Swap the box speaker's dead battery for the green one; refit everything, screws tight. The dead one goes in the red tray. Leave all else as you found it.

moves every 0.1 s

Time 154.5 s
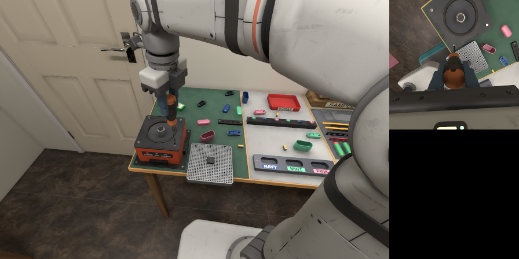C548 R483581339500600500562500579031e536516264 E508548

R500508500500511500500
R500507500500479500500
R500503500500455500500
R500503500500442500500
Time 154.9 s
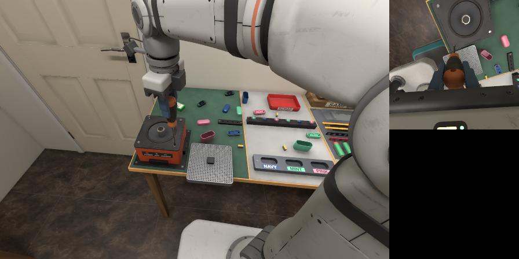C548 R483582339500600500540500592031e536516264 E508548

R500503501500439500500
R500503501500439500500
R500503501500439500500
R500503501500439500500
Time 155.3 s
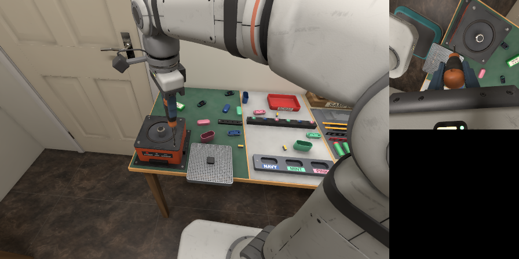C548 R483582339500600500447500585031e536516264 E508548

R500503501500439500500
R499503501500439500500
R499503501501439500500
R499503501501439500500
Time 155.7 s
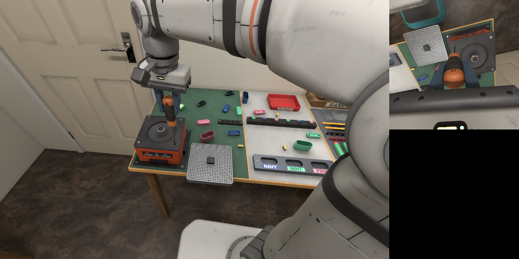C548 R483582339500600500404500526031e536516264 E508548

R499503501500439500500
R499503501500439500500
R499503501500439501500
R499503500500439501500
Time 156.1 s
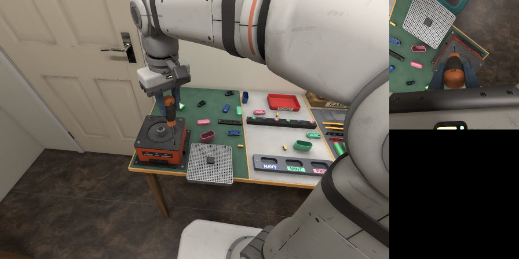C548 R483582340501600500417500444031e536516264 E508548

R499503500500439501500
R499503500500439501500
R499503500500439501500
R499503500500439501500
